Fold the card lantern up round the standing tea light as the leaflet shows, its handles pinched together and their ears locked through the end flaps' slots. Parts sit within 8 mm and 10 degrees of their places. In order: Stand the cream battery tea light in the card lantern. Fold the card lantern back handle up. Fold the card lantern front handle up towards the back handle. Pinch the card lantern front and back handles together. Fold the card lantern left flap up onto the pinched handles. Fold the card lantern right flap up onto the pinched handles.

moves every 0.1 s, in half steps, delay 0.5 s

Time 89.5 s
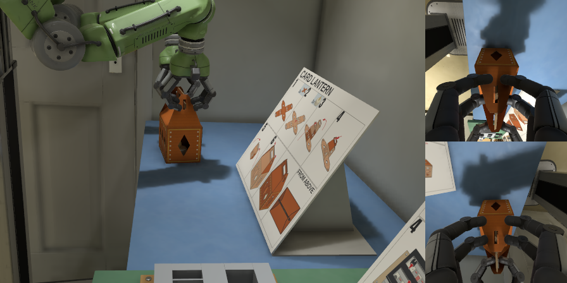C518 R490570524495598520403500476028t518478630i518522631m482522630r482477630e427529478 L482574556508595470597499524011t518514631i518487631m482488631r482512630e401527576

R501500488 L500496498t500503500i500497500m500496500r500503500
R502500480 L500492496i500498500m500498500
R506496471 L499486494t500505500i500495500m500495500r500504500
R507492463498500500500t500498500i500502500m500502500r500498500 L499480492t500502500i500498500m500498500r500502500
R509488459494500499500t500496500i500504500m500504500r500496500 L499470494t500505500i500494500m500494500r500506500
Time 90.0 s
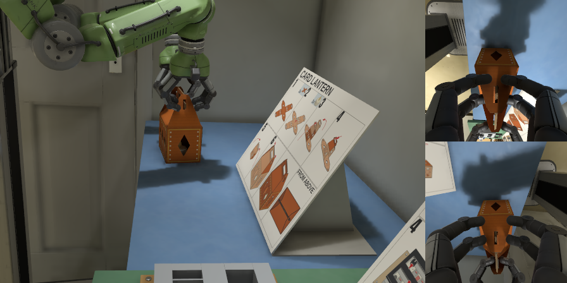C518 R491570524495598520403500476034t518475630i518525631m482525631r482475631e427529478 L483574556508595470597499524013t518514630i518485631m482486631r482514631e401527576

R508484457492500499500t500498500i500502500m500502500r500498500 L500462496t500501500i500498500m500498500r500502500
R510480457490500497500t500495501i500505501m500505501r500495501 L498458504t500506501i500494500m500494500r500506500
R510476457490500497500t500499500i500502500m500502500r500499500 L495458512504502502500t500501500i500499500m500499500r500501500
R508476457490500497500t500495504i500507505m500507505r500494505e500490502 L492462527508500503500t500507501i500494500m500494500r500507500e506488499
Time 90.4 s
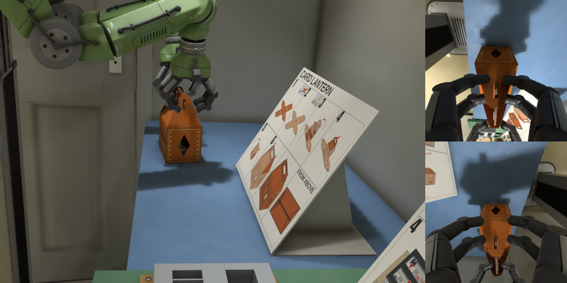C518 R492570519495598520403500476036t518474630i518526631m482526631r482474631e426529478 L483572555508595470597499524021t518519630i518482631m482482631r482518631e402526576

R508478455490500499500t500497502i500504502m500504502r500497502e502500502 L489468541512500503500t500501500i500499500m500499500r500501500e506492499
R510480457490500499500t500494507i500507507m500507507r500493507e506504503 L486474551514500505500t500506500i500494500m500494500r500506500e504494500
R511480461490500499500 L485476557516500505500t500500499i500499500m500499500r500501500e504494500
R507484469492500499500i500503504m500503504 L485480557518500504500t500506501i500494500m500494500r500506500
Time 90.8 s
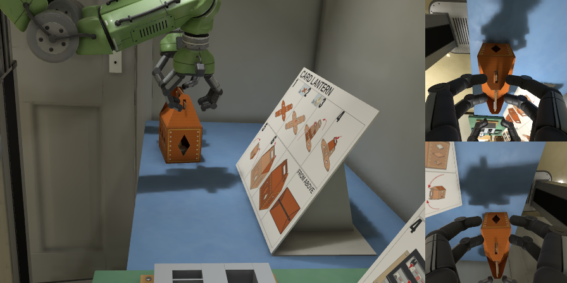C518 R494567510497599515403500476044t518470631i518530631m482530631r482470631e425526478 L483565555508595470597499524029t518523631i518477631m482477631r482522631e403524576

R502490480494500499500t500498501 L484482553516500505500t500505501i500494501m500494501r500506501
R499496490t500499500 L487486541512500505500
L492490527508500503500
L495494514506500501500
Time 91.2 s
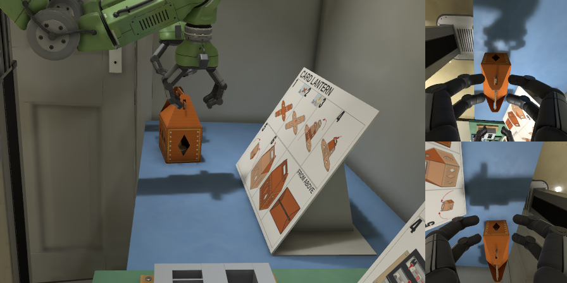C518 R496562501498600508403500476056t518465636i518536636m482536636r482464636e426525479 L481558564506598479597499524038t518527631i518473631m482473631r482526631e404522576

hold
hold
L500500498
hold
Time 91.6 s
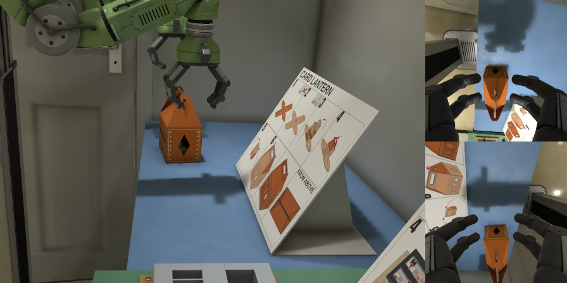C518 R497561497499600505403500476059t518462638i518538639m482538638r482462639e426523479 L478555574503599488597499524049t518532632i518468632m482468632r482532632e404519576

hold
hold
hold
hold
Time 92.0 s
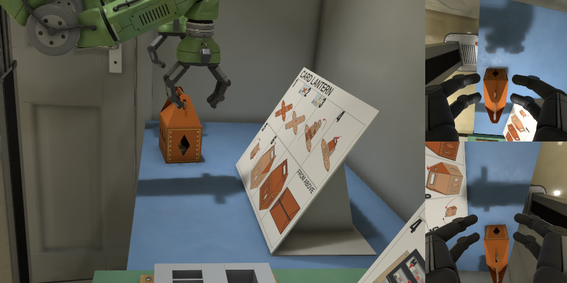C518 R497561497499600505403500476060t518462638i518538639m482538638r482462639e426523479 L478555575503599490597499524049t518532632i518467632m482467632r482533632e404518576

hold
hold
hold
hold
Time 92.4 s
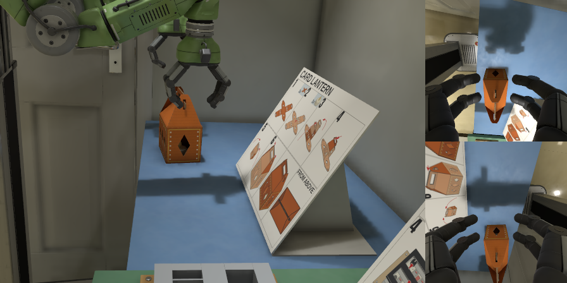C518 R497561497499600505403500476060t518462638i518538639m482538638r482462639e426523479 L478555575503599490597499524049t518532632i518467632m482467632r482533632e404519576

hold
hold
hold
hold
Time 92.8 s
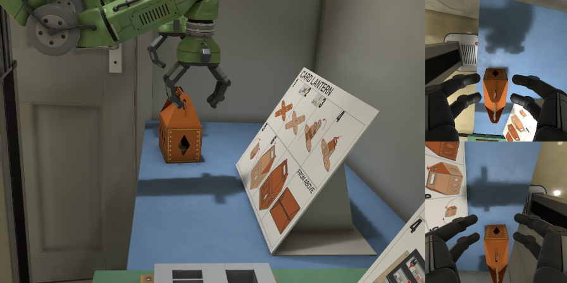C518 R497561497499600505403500476060t518462638i518538639m482538638r482462639e426523479 L478555575503599490597499524049t518532632i518467632m482467632r482533632e404519576

done
